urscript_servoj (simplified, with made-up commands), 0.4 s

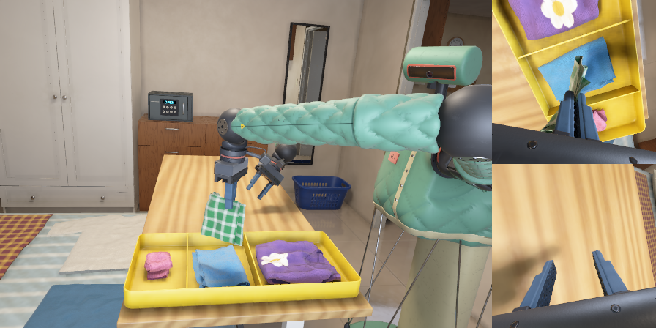R joints 83 63 -96 138 -139 60 -8, 637 -173 79, 61 30 -73, 77 1 64, 50. L joints 115 44 -115 103 105 -80 23, 785 216 195, 1 2 -100, 51 86 2, 3. Torso joints 621. Base. Camera 897 1035 546, -17 -95 -28, -99 16 7
right: servoj([1.4460, 1.0985, -1.6737, 2.4163, -2.4314, 1.0399, -0.1411])
right: rq_move(139)
left: servoj([2.0019, 0.7597, -2.0000, 1.7932, 1.8265, -1.3933, 0.4071])
left: rq_move(247)
set_torso([0.621])
set_base([0.000, 0.000, 0.0000])

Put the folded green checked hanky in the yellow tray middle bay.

left: servoj([2.0093, 0.7894, -2.0279, 1.7862, 1.8067, -1.3917, 0.5892])
set_base([0.000, 0.000, 0.0006])
